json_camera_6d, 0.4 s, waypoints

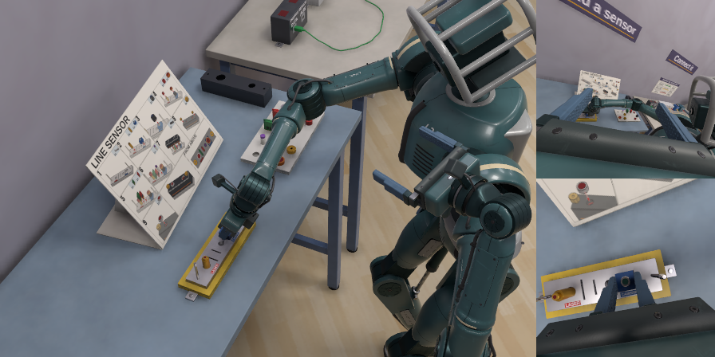R -102 128 1744, -34 50 80, 43 -67 60, 29. L 234 -40 1206, -65 -47 60, 72 -64 27, 110. Base. Camera 1388, -6 -69 -72
{"right": {"position": [-0.102, 0.128, 1.744], "rotation": [-0.836, -0.549, -0.012, 0.433, -0.672, 0.601], "gripper": 0.029}, "left": {"position": [0.234, -0.040, 1.206], "rotation": [-0.253, -0.606, -0.754, 0.719, -0.639, 0.272], "gripper": 0.110}, "base": [0.000, 0.000, 0.000]}

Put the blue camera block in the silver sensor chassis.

{"right": {"position": [-0.102, 0.133, 1.747], "rotation": [-0.836, -0.549, -0.012, 0.432, -0.671, 0.602], "gripper": 0.000}, "left": {"position": [0.234, -0.041, 1.206], "rotation": [-0.253, -0.606, -0.754, 0.719, -0.639, 0.272], "gripper": 0.110}, "base": [0.000, 0.000, 0.000]}
